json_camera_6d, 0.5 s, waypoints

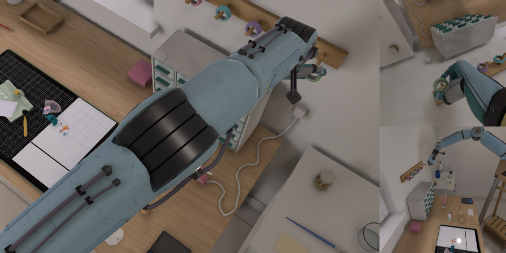R 300 -130 909, 82 6 57, -57 6 82, 25, tips 16 17 124, 15 71 125, 6 44 65, -10 42 58, -22 41 53. Camera 1173, 6 -50 -86
{"arm": {"position": [0.300, -0.130, 0.909], "rotation": [-0.016, 0.997, -0.080, -0.570, 0.057, 0.820], "gripper": 0.025, "thumb": [0.016, 0.017, 0.124], "index": [0.015, 0.071, 0.125], "middle": [0.006, 0.044, 0.065], "ring": [-0.010, 0.042, 0.058], "little": [-0.022, 0.041, 0.053]}}

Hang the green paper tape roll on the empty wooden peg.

{"arm": {"position": [0.301, -0.131, 0.930], "rotation": [-0.019, 0.996, -0.081, -0.569, 0.056, 0.821], "gripper": 0.010, "thumb": [0.016, 0.023, 0.124], "index": [0.015, 0.065, 0.124], "middle": [0.006, 0.044, 0.065], "ring": [-0.010, 0.042, 0.058], "little": [-0.021, 0.041, 0.052]}}
